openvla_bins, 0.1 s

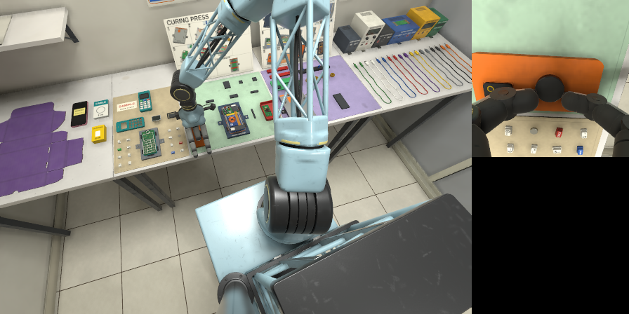R -179 -117 958, 1 46 89, 28 85 -44, 25, tips 0 -25 158, 30 124 157, 0 23 160, -30 124 157. Base. Camera 831, 0 -46 -89

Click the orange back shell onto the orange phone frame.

128 129 129 128 127 129 45 128 127 127 128 128 128 128 130 128 128 128 128 128 128 128
